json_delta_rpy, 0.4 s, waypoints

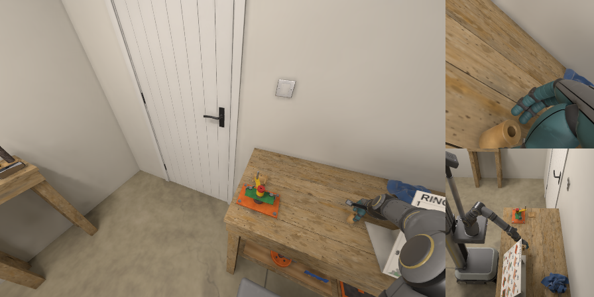R 540 -189 54, -1 0 -100, 94 -34 -1, 41, tips 13 12 104, 20 66 106, 5 65 105. Base. Camera 20 192 642, 74 31 -60, 39 -92 0

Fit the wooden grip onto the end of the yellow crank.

{"arm": {"position": {"x": 0.1, "y": -0.2, "z": -14.8}, "rotation": {"roll": -0.5, "pitch": -0.2, "yaw": 0.0}, "grip": 0.32, "thumb": {"thumb_x": 0.1, "thumb_y": 7.4, "thumb_z": 0.0}, "index": {"index_x": 0.0, "index_y": -9.7, "index_z": 0.0}, "middle": {"middle_x": 0.0, "middle_y": -6.5, "middle_z": 0.0}}, "base": {"forward": -0.1, "left": 0.0, "turn_left": 0.0}}
